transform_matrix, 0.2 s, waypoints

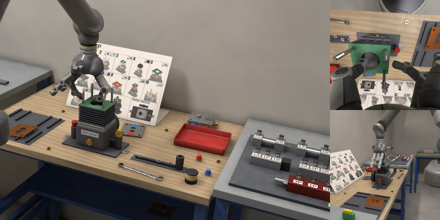R 533 -62 954, 0 -2 -100, -19 98 -2, 35, tips 0 -30 158, 30 124 157, 0 29 160, -30 123 159. Base. Camera -695 -1052 1596, 81 44 -39, 51 -86 9
matrix: -0.981 -0.192 -0.001 0.533 -0.192 0.981 -0.023 -0.062 0.005 -0.023 -1.000 0.954; gripper: 0.035; thumb: 0.000 -0.030 0.158; index: 0.030 0.124 0.157; middle: 0.000 0.029 0.160; ring: -0.030 0.123 0.159
base: 0.000 0.000 0.000

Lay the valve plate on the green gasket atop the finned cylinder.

matrix: -0.983 -0.183 -0.001 0.533 -0.183 0.983 -0.024 -0.062 0.005 -0.023 -1.000 0.985; gripper: 0.076; thumb: 0.000 -0.053 0.174; middle: 0.000 0.053 0.178; ring: -0.030 0.125 0.157
